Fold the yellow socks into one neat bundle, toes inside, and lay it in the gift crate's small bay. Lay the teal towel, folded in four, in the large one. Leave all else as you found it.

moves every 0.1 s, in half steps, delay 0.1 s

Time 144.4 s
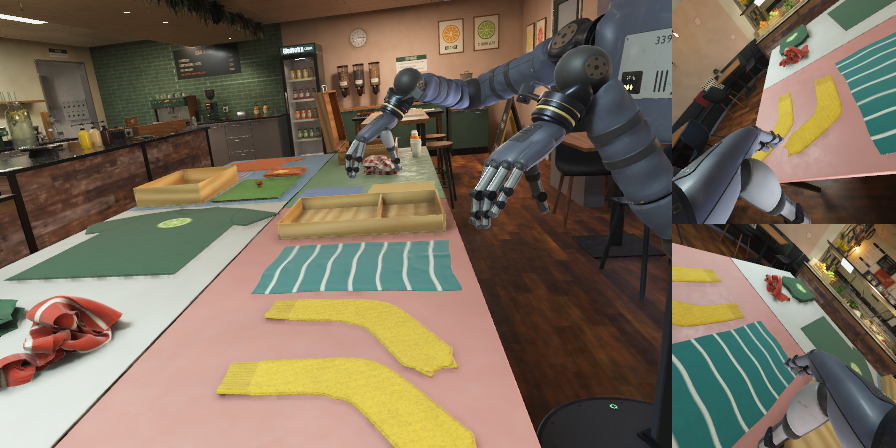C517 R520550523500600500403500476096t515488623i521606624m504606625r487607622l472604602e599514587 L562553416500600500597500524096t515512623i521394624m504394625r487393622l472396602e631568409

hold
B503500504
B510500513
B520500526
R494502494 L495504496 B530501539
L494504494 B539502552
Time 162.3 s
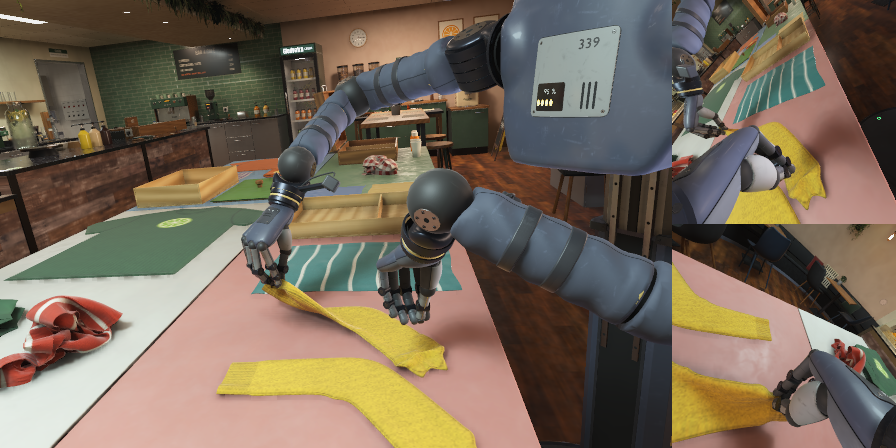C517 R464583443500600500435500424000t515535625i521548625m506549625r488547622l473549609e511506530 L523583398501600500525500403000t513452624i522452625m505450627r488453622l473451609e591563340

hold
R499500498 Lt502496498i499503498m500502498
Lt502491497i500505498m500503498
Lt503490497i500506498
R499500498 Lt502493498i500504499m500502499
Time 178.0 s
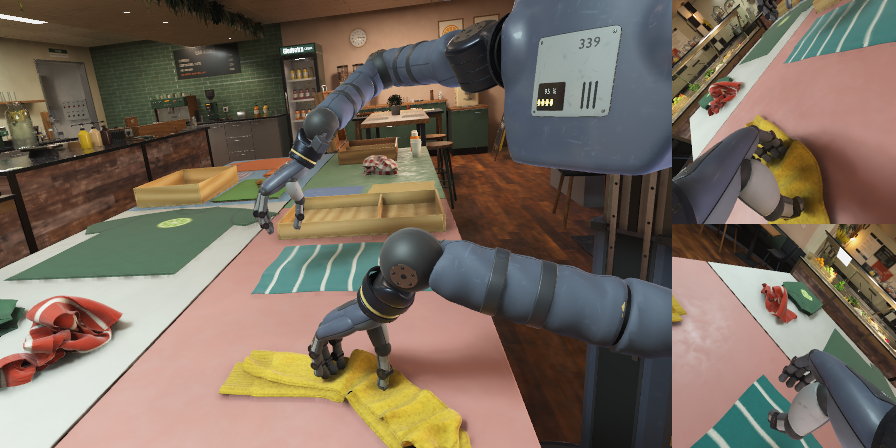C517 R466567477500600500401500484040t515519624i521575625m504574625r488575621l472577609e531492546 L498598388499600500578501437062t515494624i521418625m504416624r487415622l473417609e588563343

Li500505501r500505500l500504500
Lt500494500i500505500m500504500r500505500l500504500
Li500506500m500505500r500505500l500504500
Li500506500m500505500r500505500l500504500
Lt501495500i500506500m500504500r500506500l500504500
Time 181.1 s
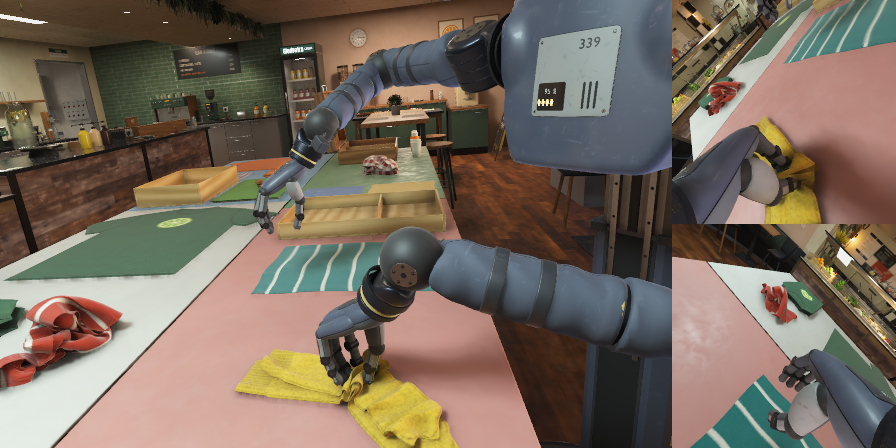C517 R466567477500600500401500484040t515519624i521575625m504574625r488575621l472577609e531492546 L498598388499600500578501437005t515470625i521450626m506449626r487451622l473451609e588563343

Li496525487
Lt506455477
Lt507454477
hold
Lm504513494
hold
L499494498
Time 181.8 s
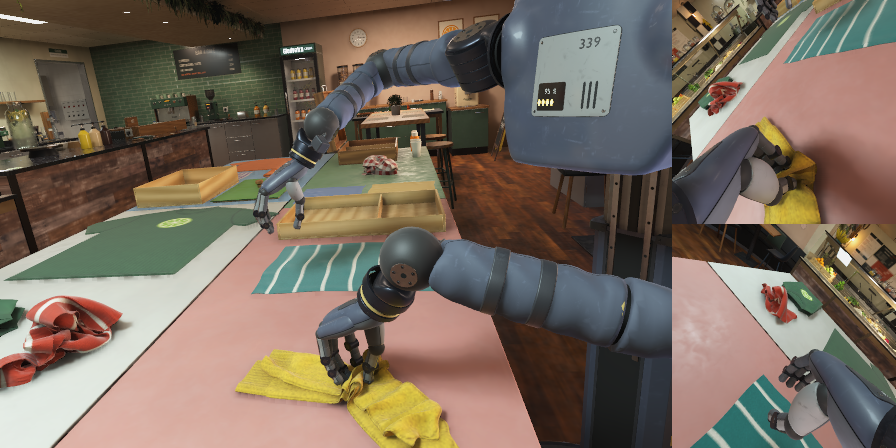C517 R466567477500600500401500484040t515519624i521575625m504574625r488575621l472577609e531492546 L498598389499600500578501437005t514469625i522450626m501449625r487451622l473451609e588563343

L499470498t507453476m504513493
L489444504503496498500m504514493
L478426513507494496500
L464422522510492494500e440462494
L454428528513490490500e433456501
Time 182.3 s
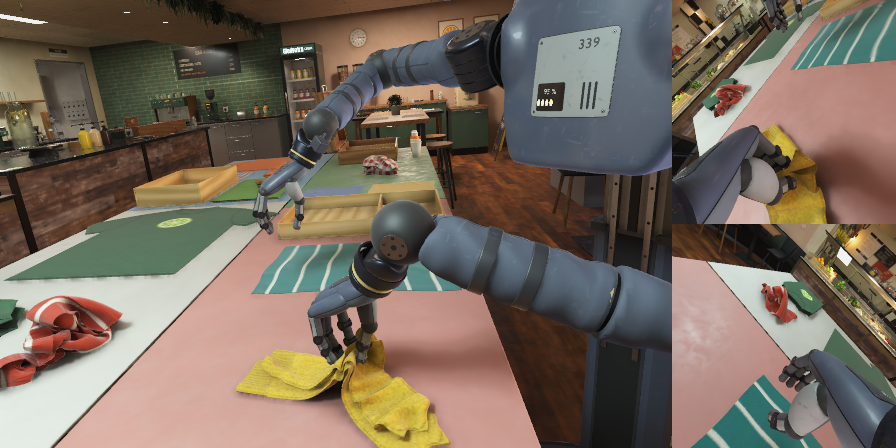C517 R466567477500600500401500484040t515519624i521575625m504574625r488575621l472577609e531492546 L496588390501600503579501439005t515469625i522450626m503449627r487451622l473451609e583561343

L444438531516488488500e433462521
L440444536519486489500m502515492
L438446540520486490500
L438446540520486490500e439446518
L439448539519486489500e438430498
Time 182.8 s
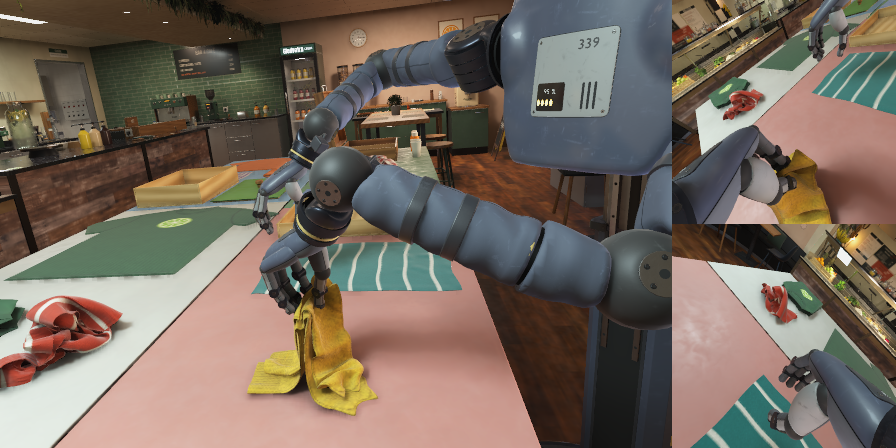C517 R466567477500600500401500484040t515519624i521575625m504574625r488575621l472577609e531492546 L481571399510598519586501448005t515469625i522450626m505449627r487451622l473451609e566550348

L439448534519486489500e440422497
L439448534520486490500e445422502
L440448536518486491500e450420509
L450456533515488491500e458428516
L459464525512490493500e468444521
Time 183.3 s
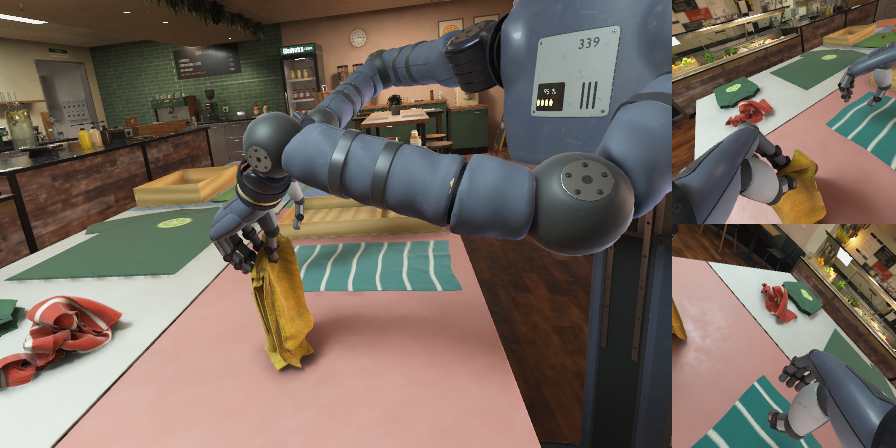C517 R466567477500600500401500484040t515519624i521575625m504574625r488575621l472577609e531492546 L465556410516591537591500460005t514469625i522450626m506449627r486451622l473451609e550530350

L473476514508492498500e482466513
L490490506
hold
hold
hold
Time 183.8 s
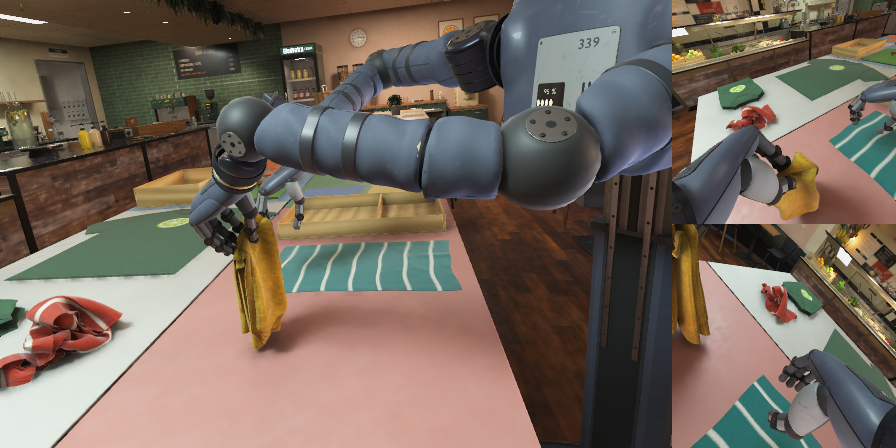C517 R466567477500600500401500484040t515519624i521575625m504574625r488575621l472577609e531492546 L459551414517588544593500464005t514469625i522450626m506449627r486450622l473451609e545521353

hold
hold
L503502498
L520512490e510506471
L537524485501502502500e523510444
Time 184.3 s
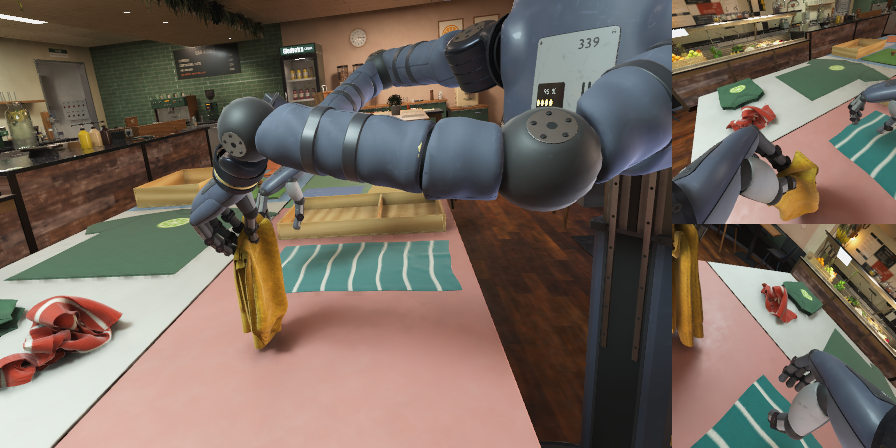C517 R466567477500600500401500484040t515519624i521575625m504574625r488575621l472577609e531492546 L459551414517588544593500464005t514469625i522450626m506449627r486450622l473451609e546522352

L552538478500504504500e533520431
L561546477499504505500e543534435
L563552476500506507500e549544442
L559552478499508510500
L559554478498510513500
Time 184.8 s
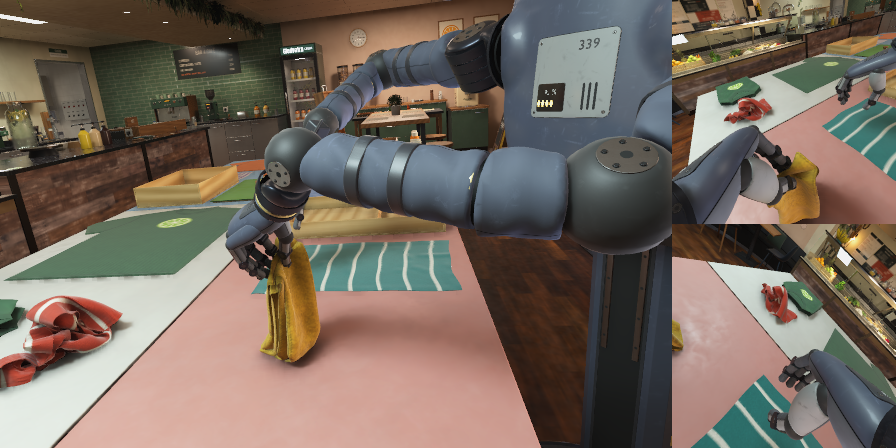C517 R466567477500600500401500484040t515519624i521575625m504574625r488575621l472577609e531492546 L473562409514589543592504461005t514469625i522450626m506448627r486450622l473451609e555529336

L559556478499510514500
L559556478497512518500e565550468
L559554478496514524500
L559554478494516529500
L562554479492518533500
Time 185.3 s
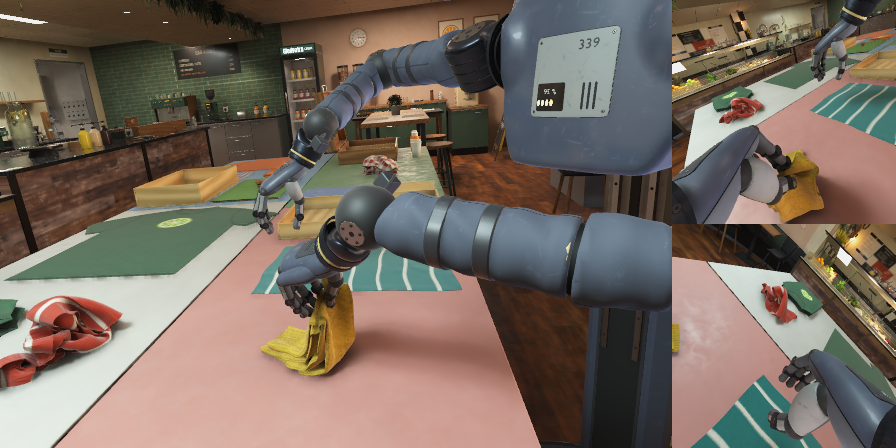C517 R466567477500600500401500484040t515519624i521575625m504574625r488575621l472577609e531492546 L488576403503592540586518452004t515469625i522449626m506448627r486450622l473451609e572541326

L562552479489520537500t506454476
L560552480489520539500
L552546483489518537500
L540534485491514531500
L523518491494508517500
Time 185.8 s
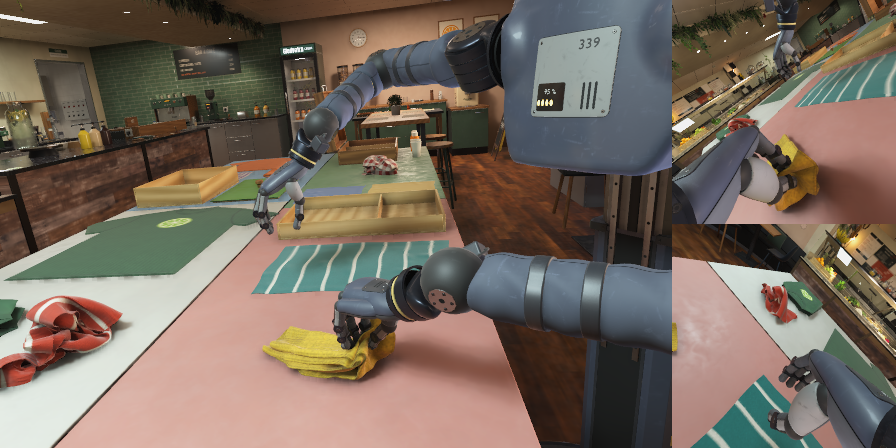C517 R466567477500600500401500484040t515519624i521575625m504574625r488575621l472577609e531492546 L503590398477592532566539436004t516468625i522448626m506448628r486450622l473451609e592548318

L508506498
hold
hold
hold
R501498497t500494500i500505500m500506500r500506500l500505500 L521490492499500498500t505456477m499515491l499499500
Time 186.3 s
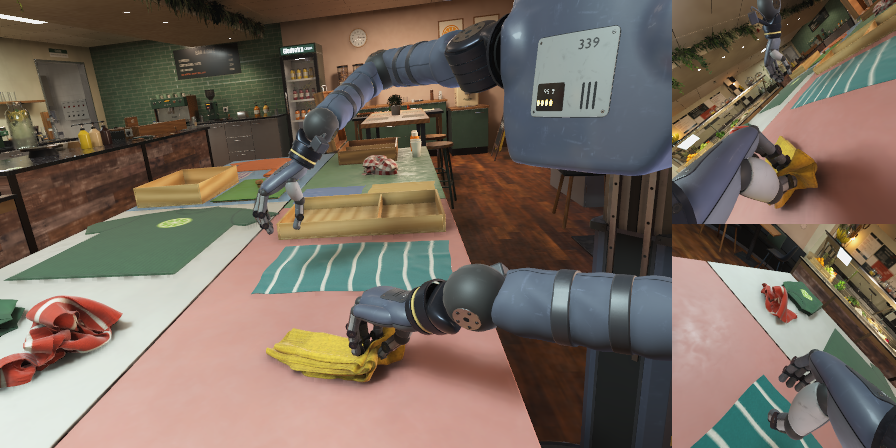C517 R466567477500600500401500484040t515519624i521575625m504574625r488575621l472577609e531492546 L506593396471591531561542433004t516467625i522448626m506448628r486451622l473451609e595548316

R503498493500502500500t500486500i500514500m500514500r500514500l500514500 L538476486496496493500t502469487i498514494m499505495r500495500l498492501
R506498483500508500500t500482500i500518500m500518500r500517500l500517498 L537456480487488482500t500495497i499493499m498490498r500487500l497483501
R509500469500512500500i500513500r500513500 L520436474480478475500t499512499i499481500m498479498r500480500l500477500
R516506441500518500500 L486430457476470472500t499516500i497479499m499480499r501479499
R523510418500522500500 L456434442477468474500t499518500i498481498m499485499r501487499
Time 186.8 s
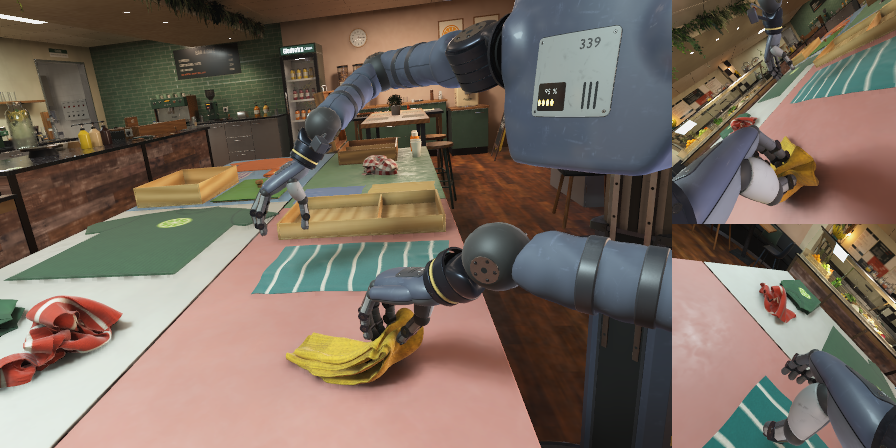C517 R467566473500600500401500489074t515503624i521592625m504592625r488592622l472592608e528494544 L513584392480596521571529435014t516467624i522440626m504438626r486439622l470436610e599547314

R526514400500524500500e415554432 L435448430486472480500t499507500i499492498m500495499r501493499l501494499
R531518393500524500500e408556413 L425462421494478490500t500501500i500499500r500498500
R537516391501524502500 L422470416497482495500m500502500
R541516394502524499500 L420472417497484495500i500502501
R542518395502524499500 L419470420497482495500t500499500
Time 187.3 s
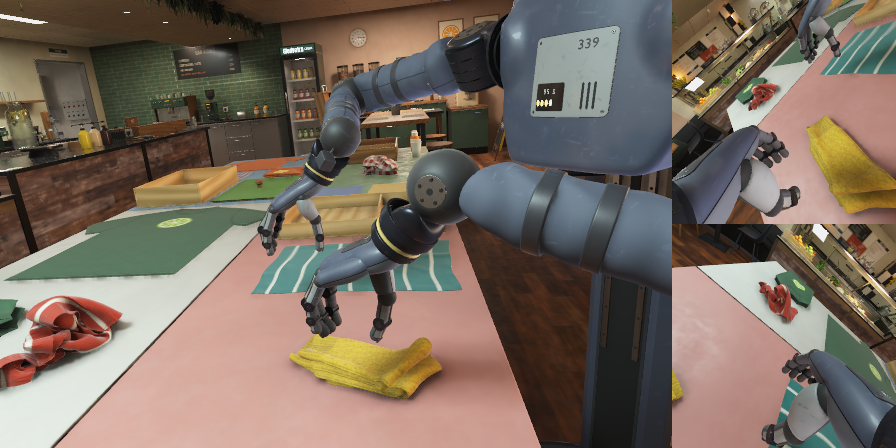C517 R475570447499600500401499511078t515501624i521593625m504593625r488594622l473592608e507508525 L497571372492599506587510452042t515482624i521424625m504425625r487425621l472424609e586539312

R541520396500522500500 L419470420498482497500
R540518395500522500500e462554367 L421472419498482497500
R541520394500522500500e474548364 L421472419498482497500
R540528395500522500500e483530363 L421474419498482497500
R535540400500520500500e486504368 L425476421497482495500
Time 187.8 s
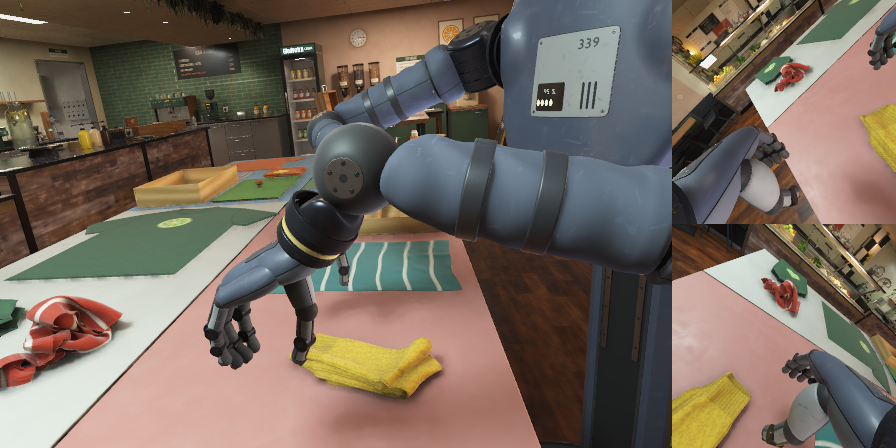C517 R486575419500600500405500533078t515501624i521593625m504593625r488594622l473592608e494524489 L475563350496600504594505467040t515481624i521425626m504426625r487425622l472423609e574529315

R530554417500514500500e490488387 L435482434497482495500
R521562438500508500500e505506418 L449490449496482498500
R513558460e512522451 L465494465496486498500
R511546475e512522474 L478496478497492499500
R505526490 L489498490498496501500
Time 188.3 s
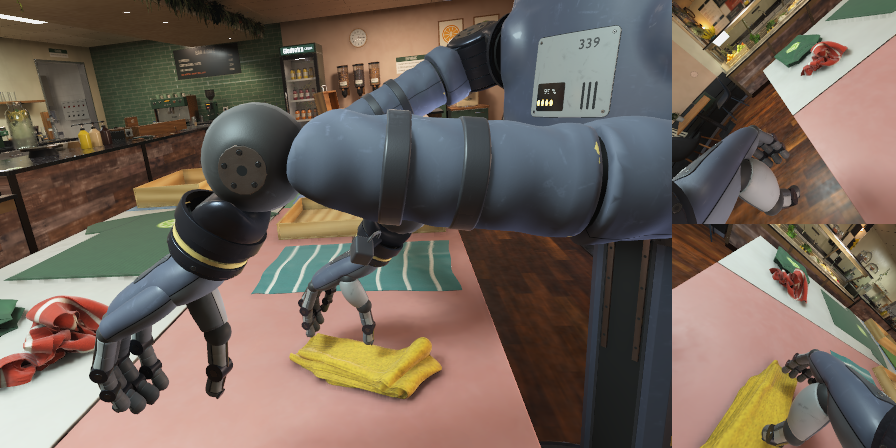C517 R493589399499600501410499543078t515501624i521593625m504593625r488594622l473592608e494527463 L459559334500600502598500482040t515481624i521425626m504426625r487425622l472423609e561520321

L496500498
hold
hold
hold
hold
R513502495500504500500
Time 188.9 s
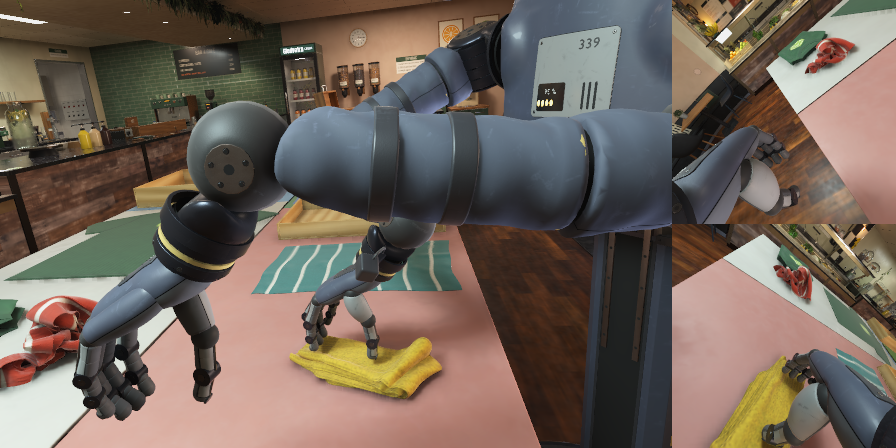C517 R493593397500600500410499543078t515501624i521593625m504593625r488594622l473592608e495528461 L458559333500600501599500484040t515481624i521425626m504426625r487425622l472423609e560519322

R523506488499508498500
R517518490499510498500
R507530496500508500500
R500528500 L500500500
R501520502
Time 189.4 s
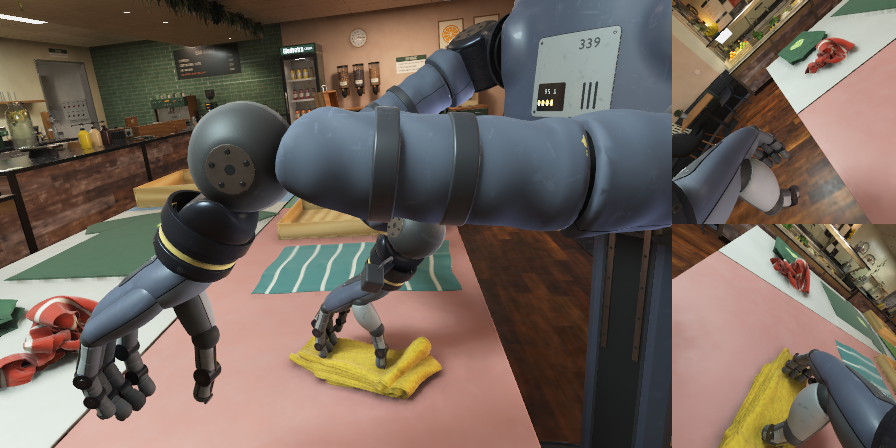C517 R497596395500600500413500549078t515501624i521593625m504593625r488594622l473592608e497532458 L458559333500600501599500484040t515481624i521425626m504426625r487425622l472423609e560519322

R501514502
Rt501500501
hold
hold
R501514502t501501500i500499500m500499501r500499500l500499500
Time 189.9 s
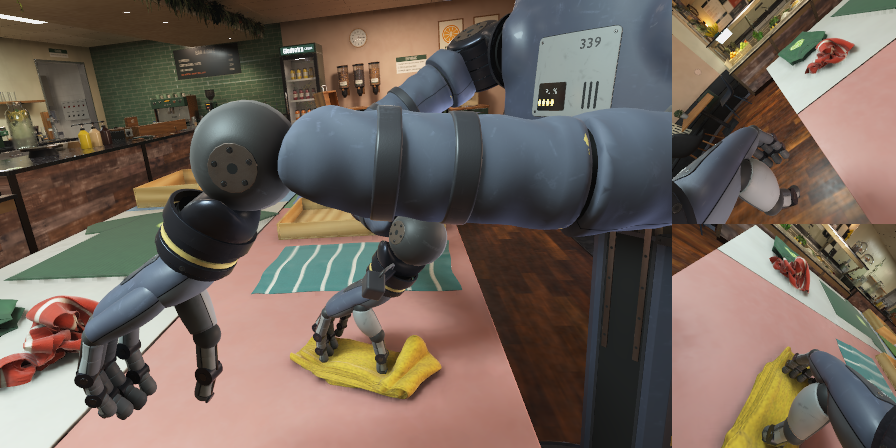C517 R496597395499600500413499549078t514500624i521593625m504593625r488594622l473592608e498533458 L458559333500600501599501484040t515481624i521425626m504426625r487425622l472423609e560519322

R501512502t501504500i500494500m500494501r500495500l500494501
R501510502
R501508502t501505500i500494500r500495500l499498500
Rt501506500i500494500m500495500r500495500l499502499
Ri500494500m500495500r500495500
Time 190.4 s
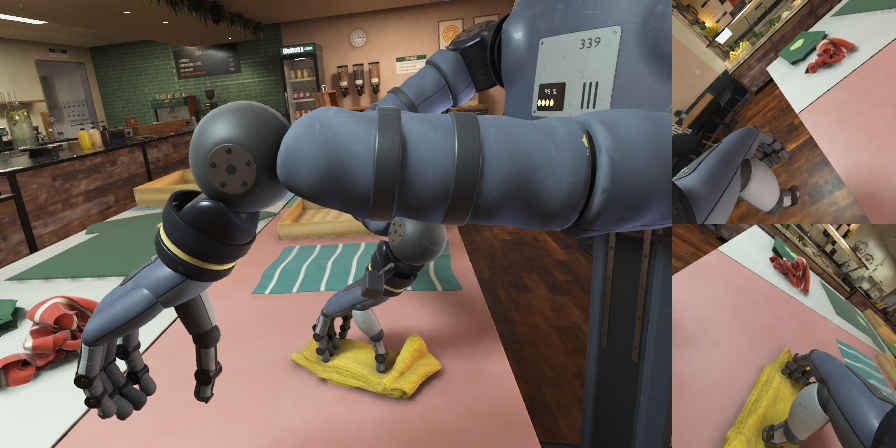C517 R496597396499600500413500549074t514500624i521589625m504590625r488589621l474583611e498533458 L458559333500600501599501484040t515481624i521425626m504426625r487425622l472423609e560519322

R503508501t500507500i500494500m500495500r500495500l499503498
Rt500507500i500494500m500495500r500495500l499503498
Rt500507500i500494500m500495500r500495500l499508498
R501506502t500507500i500494500m500495500r500495500
Rt500507501m500495501r500495500
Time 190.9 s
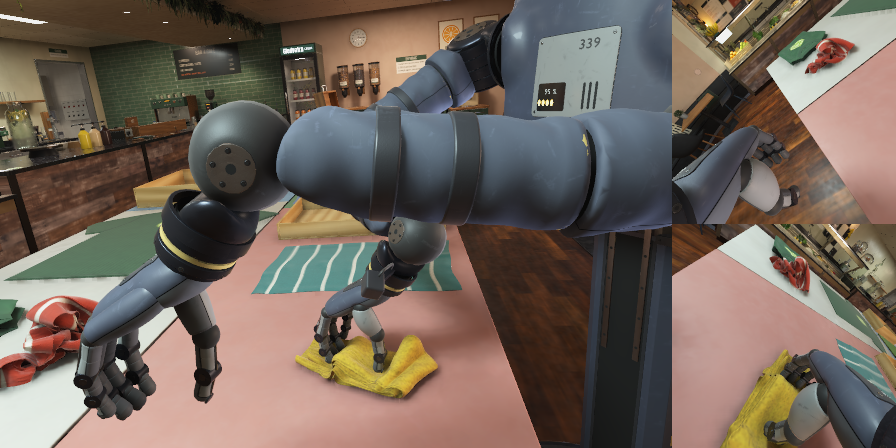C517 R496597396499600500413500549062t515505624i521582625m504584625r488581622l473584611e498533458 L458559333500600501599501484040t515481624i521425626m504426625r487425622l472423609e560519322

R501508502t500507501i500495501m500496501r500495500
Rt500506500i500495500m500496500r500495500
Ri500495500m500495500r500495500
Rt501505500i500494500m500495500r500495500
Rt501505500m500496500r500495500
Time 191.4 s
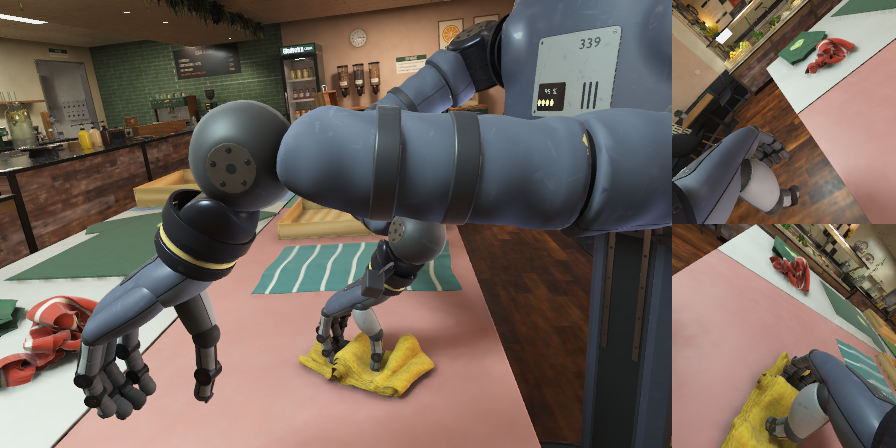C517 R496597396500600500413500549051t514511624i521576625m504578625r488574622l472590609e497533458 L458559333500600501599501484040t515481624i521425626m504426625r487425622l472423609e560519322

Rt501506500i500495500m500496500r500495500
Ri500494500m500496501r500495500
R500506500t500506500i500494500m500496501r500495500
Ri500494499m500496500r500495500
R501508502t500505500i500493499m500495500r500495500
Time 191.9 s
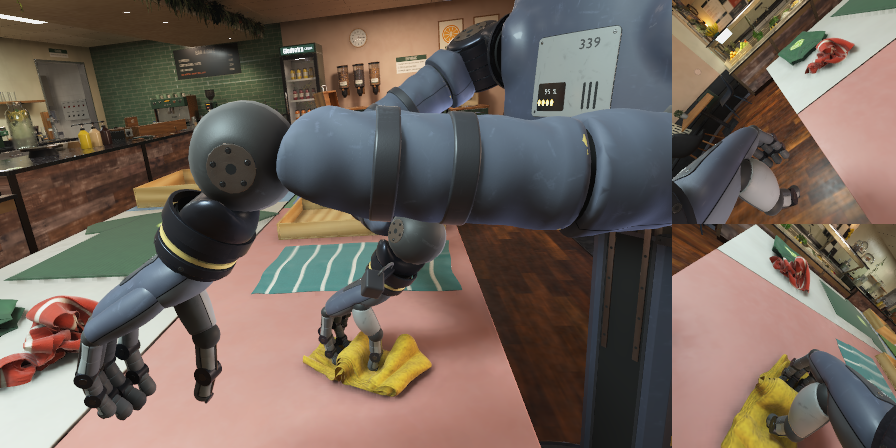C517 R496597396500600500413500549042t515514624i521570626m504572625r488566622l472590609e497533458 L458559333500600501599501484040t515481624i521425626m504426625r487425622l472423609e560519322

Rt500505500i500494500m500495500r500495500
R501506502t500506500m500496500r500495500
Ri500495500m500496500r500495500
R501506502t500506500i500493500m500496501r500495500
Rt501506500m500496501r500494500
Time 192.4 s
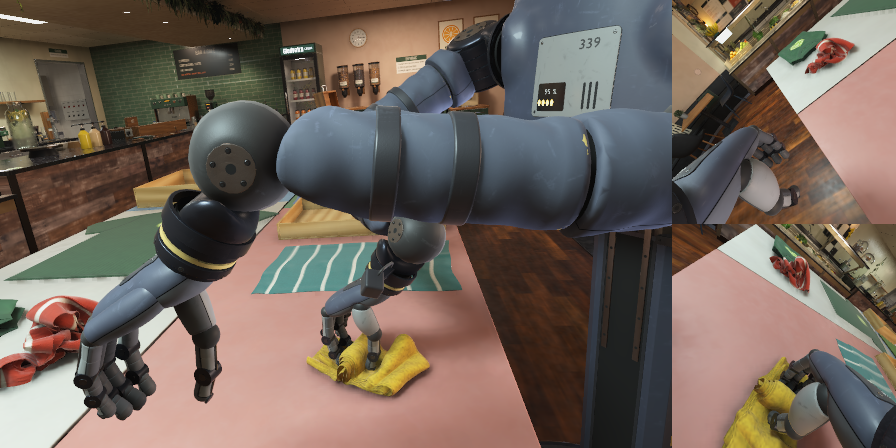C517 R496597396500600500413500549031t514518625i521563626m504565625r488559622l472590609e497533459 L458559333500600501599501484040t515481624i521425626m504426625r487425622l472423609e560519322

R501504502t501507500i500493500m500496501r500494500
Rt500507500i500492499m500495500r500494499
R500506500t500507500i500492499m500494500r500494499
Rt500508500i500492499m500494500r500494499
Rt500504499i500493499m500495500
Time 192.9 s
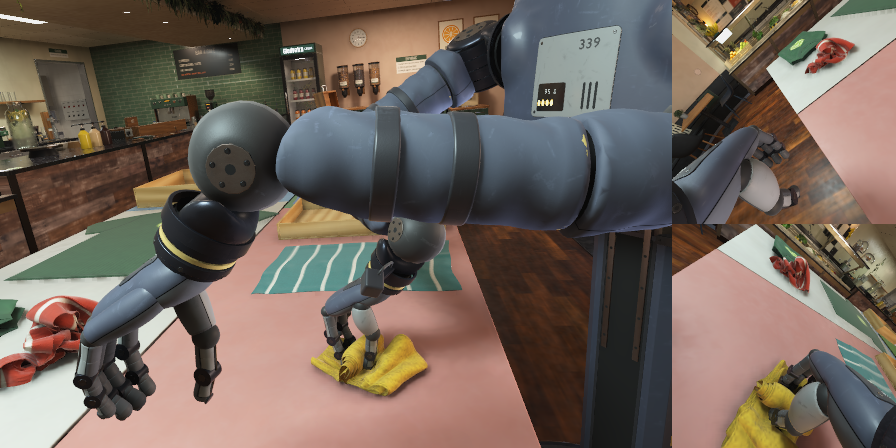C517 R496597396500600500413500549019t515522625i521555626m504557625r488551622l472590609e497533459 L458559333500600501599501484040t515481624i521425626m504426625r487425622l472423609e560519322

Ri500493498m500494500r500497500
Rm500494500
R501504502i499498499m500494499
Rt501515497i499494497m500498498
R503506501t503531491i498486494m500495496l500499500
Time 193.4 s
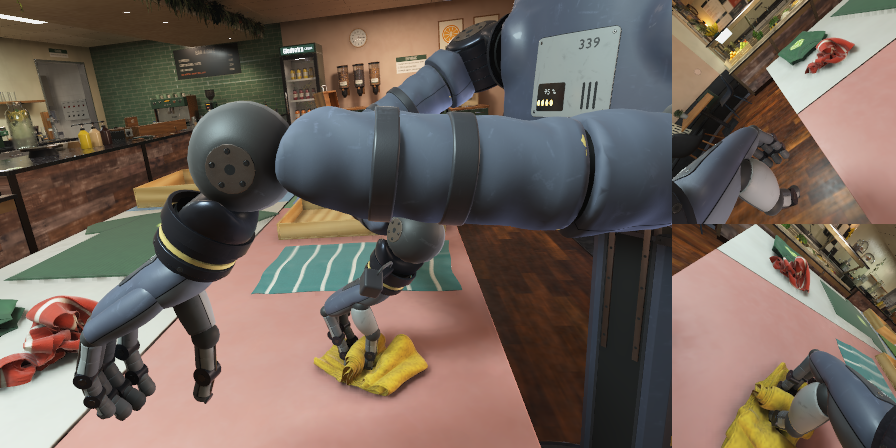C517 R496597396500600500413500549014t514520625i521548625m504550626r487547622l472590609e497533459 L458559333500600501599500484040t515481624i521425626m504426625r487425622l472423609e560519322

Rt505545482i497479489m501491494l500498501
Rt506546480i497478488m501490494l500498501
R501506502l500497501
Rt506544480m501489494l501499500
Rt506545480
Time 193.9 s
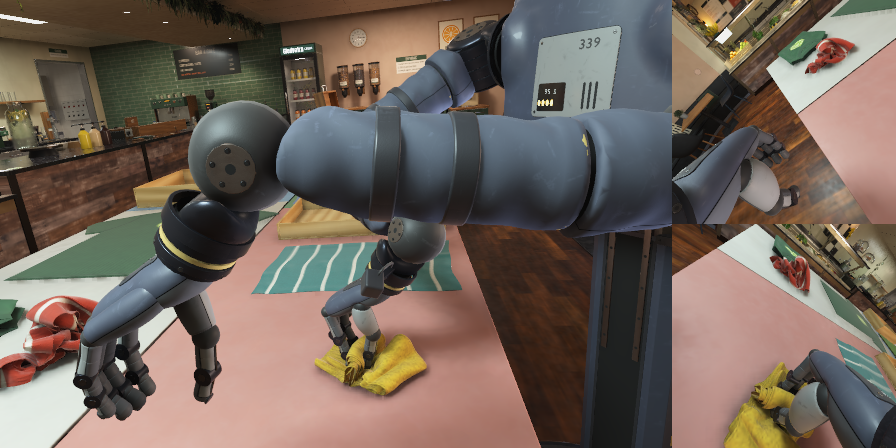C517 R497597396500600499413500549008t514525624i521547625m503549624r487548622l472588610e497533459 L458559333500600501599501484040t515481624i521425626m504426625r487425622l472423609e560519322

Rm502488495
Rm503488494
Rt506545479
Rm500487493
R498496501
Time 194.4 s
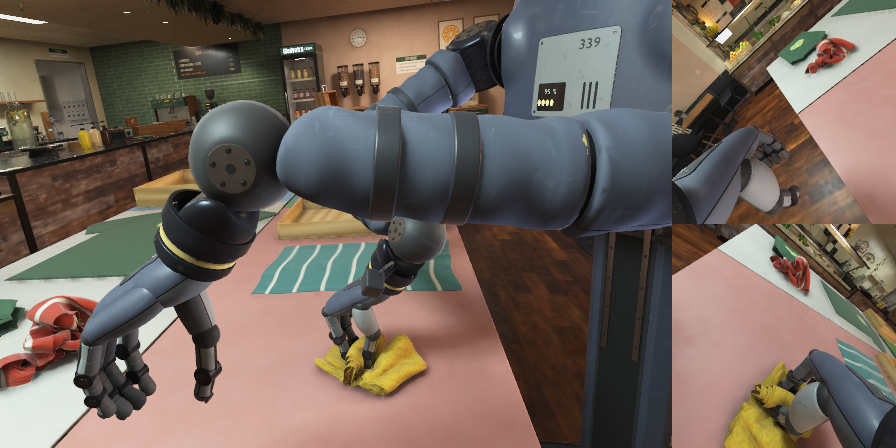C517 R497597396500600500413500549008t514525624i521548625m504549625r487548622l472585610e497533459 L458559333500600501599501484040t515481624i521425626m504426625r487425622l472423609e560519322

R499472503
R501444502e483466499
R502420503t506545479e470432492
R503408505e464406491
R505404509502498499500e467394492
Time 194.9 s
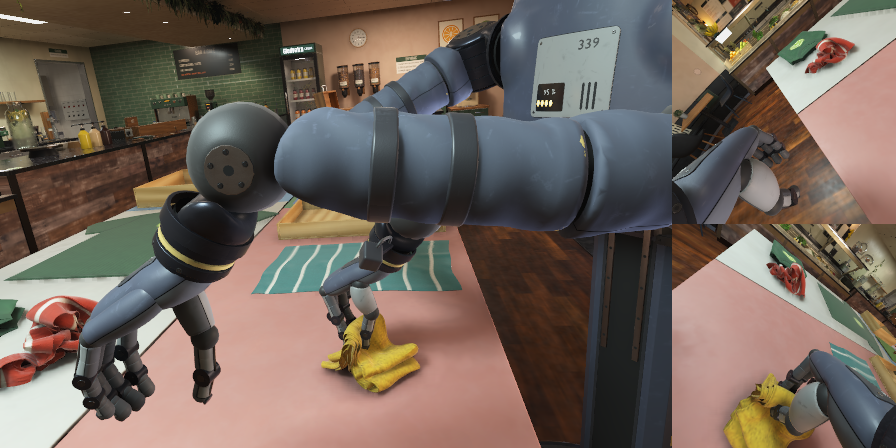C517 R497586396500600500413500549008t514526624i521548625m505549626r487548622l472585610e494525458 L458559333500600501599500484040t515481624i521425626m504426625r487425622l472423609e560519322

R507404512t506545479e474390492
R507408515e483388494
R507418515e491394496
R507434512e496414500 Le499498498
R504456507e499444503
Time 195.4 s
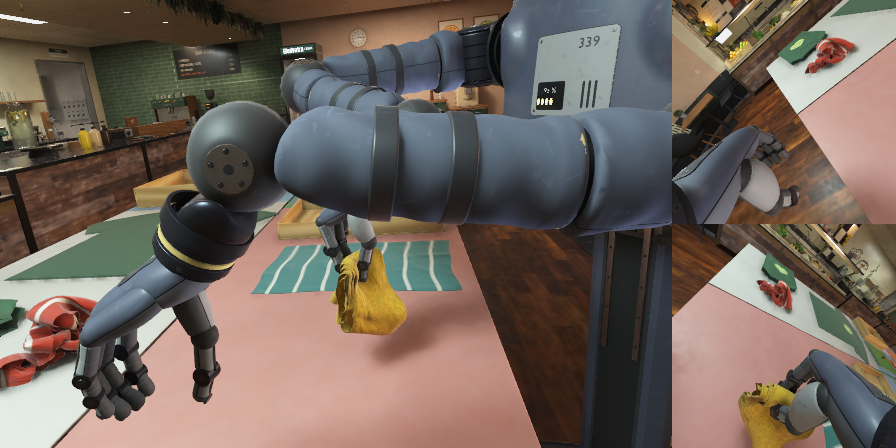C517 R498562399500600500412500548008t515526624i521549625m505549626r487548622l472585610e488496457 L458559333500600501599500484040t515481624i521425626m504426625r487425622l472423609e560519322

R502480503e502474499
hold
hold
hold
hold
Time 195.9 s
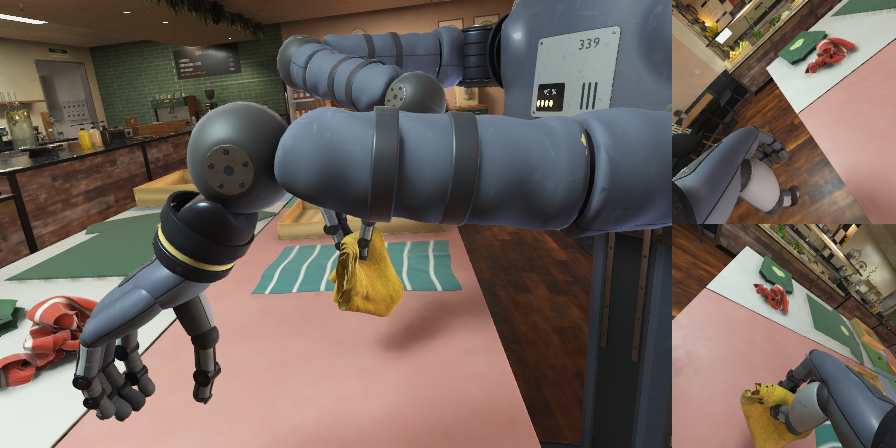C517 R499556400500600500412500548008t515526624i521549625m505549626r487548622l472586610e488489457 L458559333500600501599500484040t515481624i521425626m504426625r487425622l472423609e560519322

hold
hold
B500500497
B499500489
B497500477
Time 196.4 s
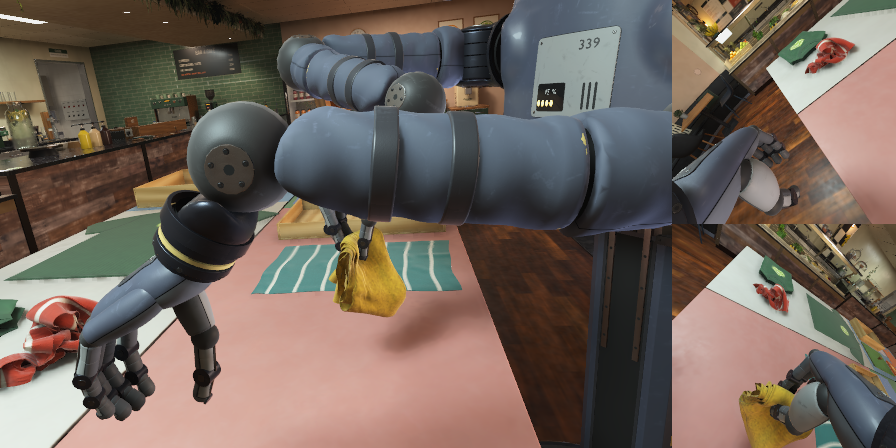C517 R499556400500600500412500548008t515526624i521549625m505549626r487548622l472586610e488489457 L458559333500600501599500484040t515481624i521425626m504426625r487425622l472423609e560519322

B496500465
L500498507 B495500454
R499500505 B494500445
L498500504 B493500437
B492500431
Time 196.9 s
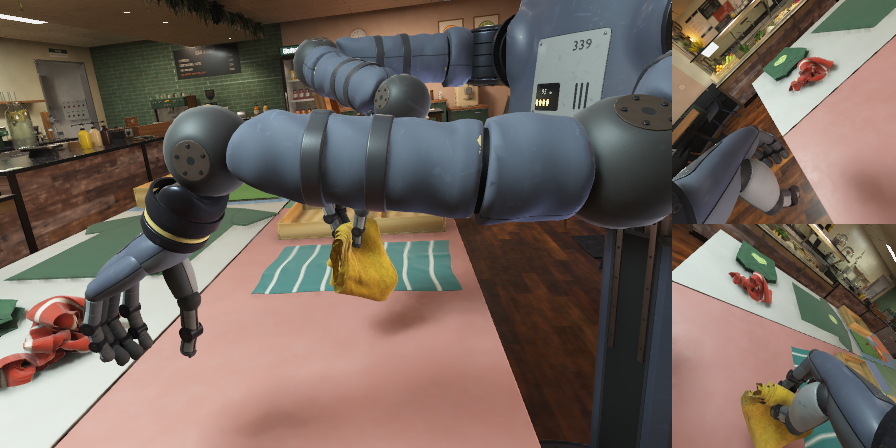C517 R498556417500600500420500560008t514526624i521549625m505549626r487548622l472586610e495489475 L447559356500600501595501470040t515481624i521425626m504426625r487425622l472423609e548519331

R501498502500502500500 B491501427
L501498502 B491501423
B491501421
B491501422
B491501424
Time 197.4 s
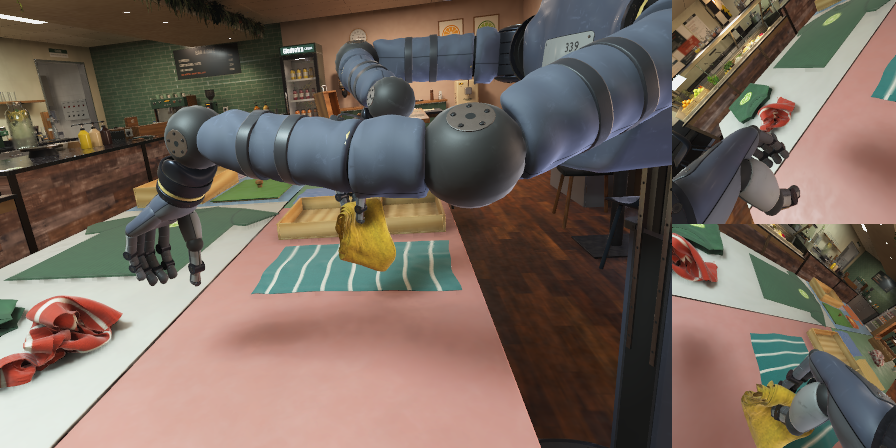C517 R503556451500600500440500580008t513526624i521549625m505549626r487548623l472586610e516489507 L437559406500600501583500445040t515481624i521425626m504426625r487425622l472423609e527519354

B492501428
B492501433
B493500440
R501500497 L501500497 B494500448
B495500457
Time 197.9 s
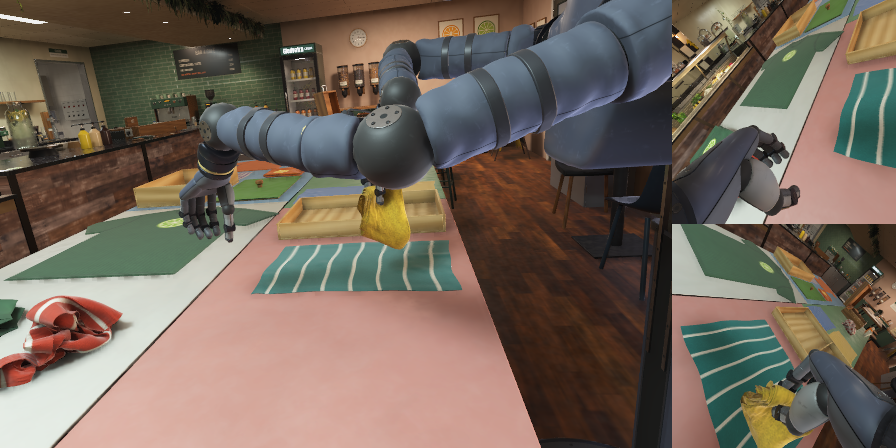C517 R516556480500600500463500593008t512526624i521548625m505550626r487549623l472586610e543489530 L441559454500600501566500425040t515481624i521425626m504426625r487425622l472423609e514519380

L500500496 B496500467
B498500479
R498500497 L500500496 B499500491
hold
hold
